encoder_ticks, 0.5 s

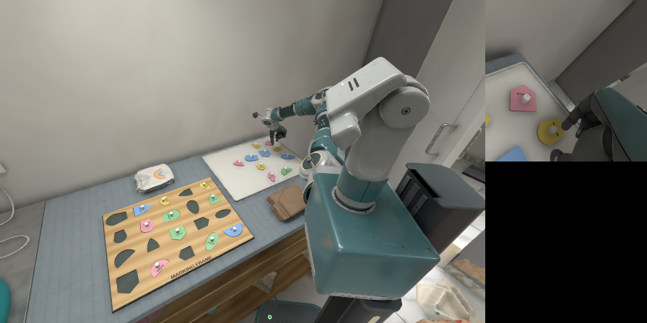R joints 44 111 -83 77 73 -64 107, 142 -783 76, -1 -1 -100, -58 -81 1, 16, tips 15 25 124, 15 69 126, 6 43 74, -10 40 66, -21 39 59. Torso joints 652. Base. Camera 246 315 735, 6 -80 -60, -100 -9 2
2551,3310,1104,2926,2880,1319,3263,16,15,25,124,15,69,126,6,43,74,-10,40,66,-21,39,59,652,0,0,2048

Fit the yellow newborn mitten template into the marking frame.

2550,3279,1074,2840,2912,1338,3249,16,15,25,124,15,69,126,6,43,74,-10,41,66,-21,39,59,652,0,0,2048
